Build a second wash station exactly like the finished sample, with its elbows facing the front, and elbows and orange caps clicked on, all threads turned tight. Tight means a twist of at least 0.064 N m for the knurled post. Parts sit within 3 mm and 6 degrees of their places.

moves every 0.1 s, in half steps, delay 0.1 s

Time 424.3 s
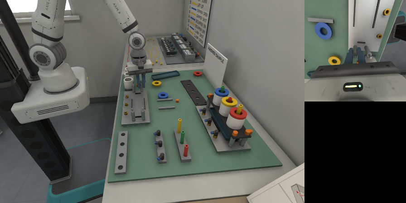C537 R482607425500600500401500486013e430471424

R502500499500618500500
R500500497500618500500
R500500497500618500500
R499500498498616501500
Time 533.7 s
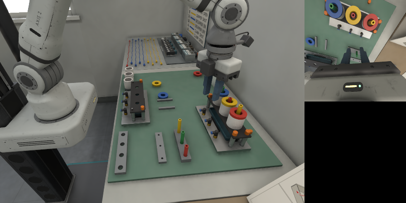C537 R544574353502600501549500413028e456477366

R613514505502476496500
R611520505502476496500
R602538504500476497500
R592558504502476499500
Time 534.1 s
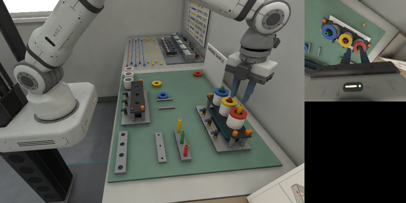C537 R567577354503600502563500423028e474492365

R582576504502476499500
R571584503502478496500
R552582502500482497500
R536572500500488497500
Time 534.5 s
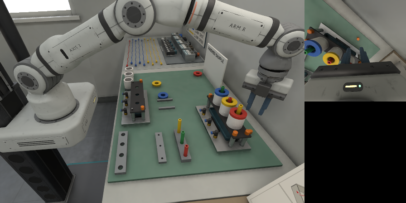C537 R583593355503600504575500434028e489514364

R518558501
R507542499
R500522500
hold
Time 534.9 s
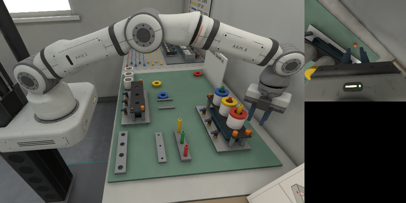C537 R586604355503600504577500437028e494526363

hold
R500498500
hold
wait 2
R500512500
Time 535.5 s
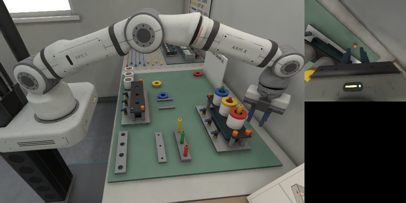C537 R586604355504600504577500437028e494526363

R500528500
R500546500
R497554500
R497548500
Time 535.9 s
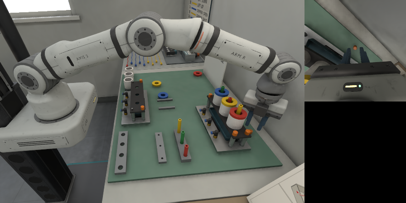C537 R586611355504600504577500437028e494528363

R498532501
R500514500
hold
hold
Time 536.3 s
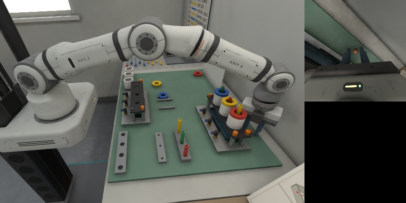C537 R586617355504600504577500437028e495531363

R500498500500500500472
hold
R500500500
hold
hold
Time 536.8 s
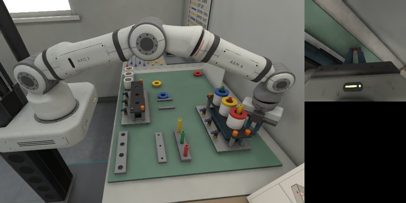C537 R586617355504600504577500437013e495531363

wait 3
R500476500
R497450500
R493416501
R484398502
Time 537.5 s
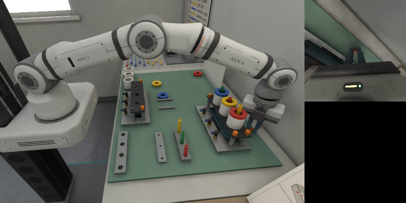C537 R586612355504600504577500437012e495529363

R464392506
R443400509
R430404512
R427408511
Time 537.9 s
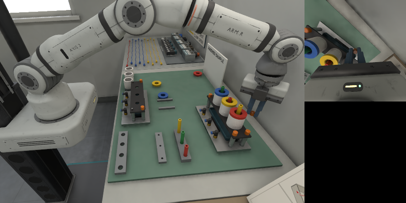C537 R580592356504600504577499437012e487511364

R417424511
R406446513
R396480516
R390508518
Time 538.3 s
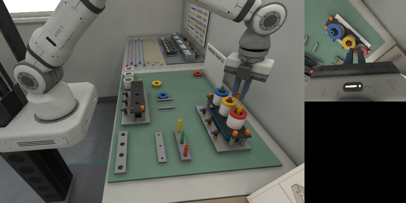C537 R563577358504600504577499437012e472490366

R387524518
R387526518
R386526516
R387526518
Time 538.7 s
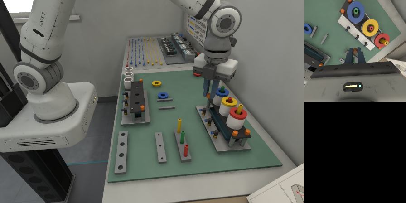C537 R541580362504600504577499437012e456477369

R387524518
R387524518
R387524518
R387526518
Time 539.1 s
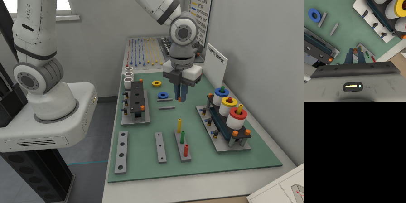C537 R518585365504600504577499437012e442469371

R387526518
R387524515
R390524515
R396522516
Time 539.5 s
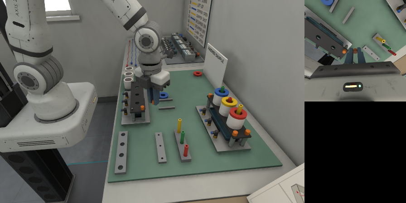C537 R495590369504600504577499437012e428463373

R419518513
R447512506
R475506504
R491502502
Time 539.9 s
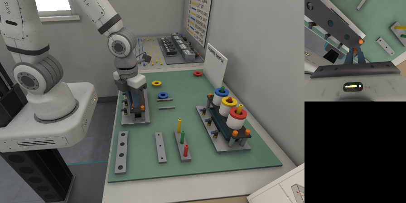C537 R478594371504600504577499437012e419461374

hold
hold
hold
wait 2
R500506500
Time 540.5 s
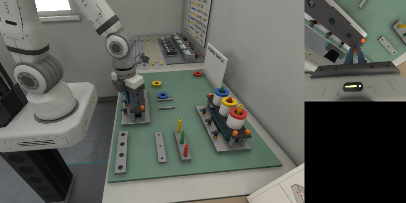C537 R477594371504600504577500437012e418461374

R498512501
R498514501
R498512501
R499512498
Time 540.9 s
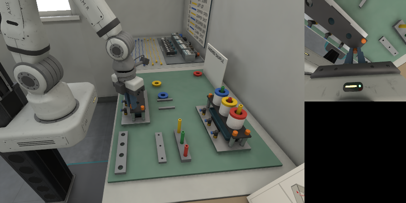C537 R476596371504600504577500437012e420461374

R500510500
R500510500
R500510500
hold
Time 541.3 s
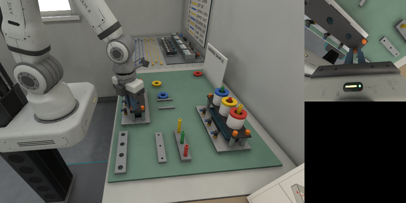C537 R476598371504600504577500437012e422462374

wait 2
R500506500
R500508500
R500514500
R500520500
R500524500
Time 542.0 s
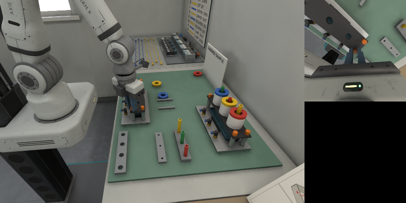C537 R476599371504600504577500437012e423462374

R500528500
hold
hold
R500520500
R500512500
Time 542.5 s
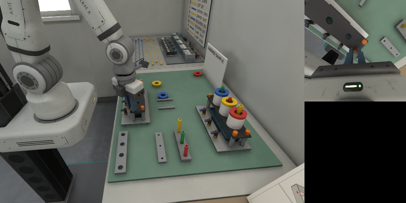C537 R476599371504600504577499437012e424462374

R500506500
R500502500
R500500500
hold
hold
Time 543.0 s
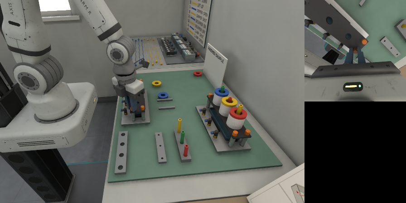C537 R476599371504600504577500437012e423462374

R500500500500500500510
R500500500500500500508
hold
hold
hold
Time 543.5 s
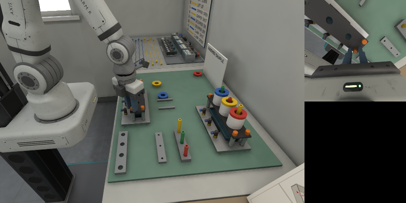C537 R476599371504600504577500437020e423462374

hold
R500488500
R500470503
R499460524500506500500
R498464560498516501500
R499476590498524501507
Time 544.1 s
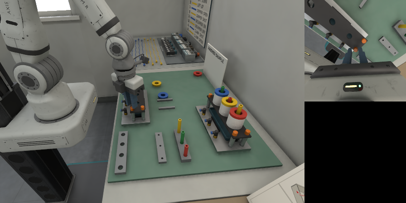C537 R476594373504600504576500436020e418461375

R500492604498528501500
R498502608500530503500
R498508611500530503500
R498508611501530502500
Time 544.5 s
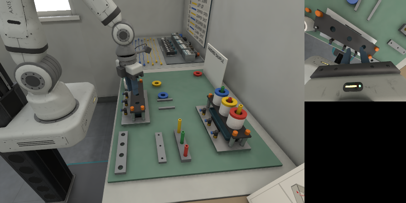C537 R476591392503600502563499423027e416461379

R497506609501530502500
R497506609501530502500
R498508611501528502500
R500514610501528502500
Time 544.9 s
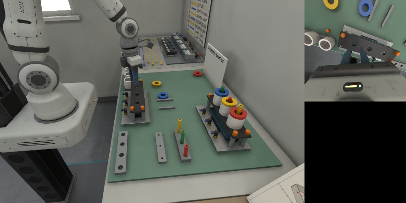C537 R476592415503600500546499411027e421462387

R500526604501530502500
R500544591501530502500
R499564577502528503500
R498564560502524503500
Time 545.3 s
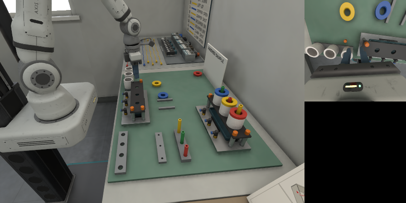C537 R475597435502600500527499404027e429466398

R499550541501518502500
R500528523500510500500
R499512508
hold
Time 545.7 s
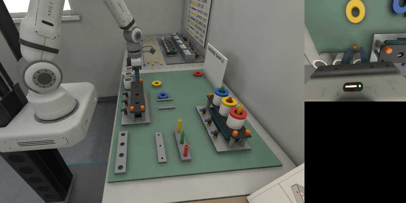C537 R475608444500600500514500401027e436472409

hold
hold
hold
R499518498
R498536497
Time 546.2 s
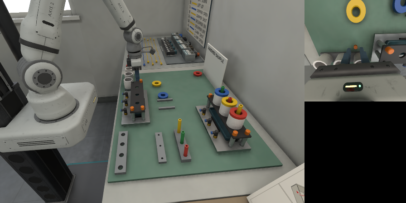C537 R475608445501600500514500401027e436472409

R499544498
R499536498
R499520498
R500508500
